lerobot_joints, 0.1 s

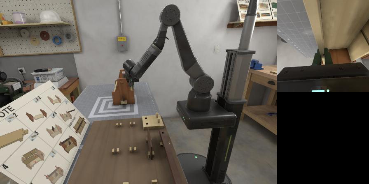R joints 5 35 104 -53 50 -57, 504 -215 84, 1 -62 -79, 100 2 0, 9. Torso joints 533. Base. Camera 479 835 453, -2 -93 -38, -100 4 -5
{"j1.pos": 4.9, "j2.pos": 35.4, "j3.pos": 103.9, "j4.pos": -53.0, "j5.pos": 50.2, "j6.pos": -57.2, "grip.pos": 8, "t1.pos": 533.3, "forward.pos": 0.0, "left.pos": 0.0, "turn_left.pos": 0.0}

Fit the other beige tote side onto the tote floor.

{"j1.pos": 5.0, "j2.pos": 35.9, "j3.pos": 104.2, "j4.pos": -53.5, "j5.pos": 49.7, "j6.pos": -56.5, "grip.pos": 0, "t1.pos": 533.4, "forward.pos": 0.0, "left.pos": 0.0, "turn_left.pos": 0.0}
